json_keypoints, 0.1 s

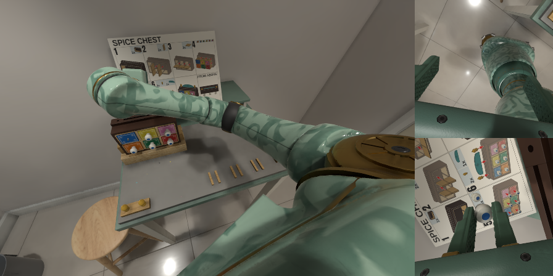R 606 -141 1061, 77 -41 -49, -38 32 -87, 21. L 307 274 1086, 0 0 -100, 0 -100 0, 110. Base. Head -37 49. Camera 156 -47 1304, 53 -40 -75, -61 -80 0
{"right": {"points": [513.9, -92.5, 1119.6, 614.2, -148.0, 1078.6, 598.4, -134.6, 1042.8]}, "left": {"points": [308.0, 274.5, 1205.7, 307.6, 209.4, 1085.7, 307.1, 339.4, 1085.6]}, "base": [0.0, 0.0, 0.000], "head": [-0.650, 0.847]}

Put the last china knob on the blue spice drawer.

{"right": {"points": [496.5, -55.0, 1097.8, 596.1, -114.5, 1065.6, 588.5, -113.9, 1047.2]}, "left": {"points": [307.9, 274.7, 1205.6, 307.5, 209.5, 1085.8, 307.1, 339.5, 1085.5]}, "head": [-0.648, 0.846]}
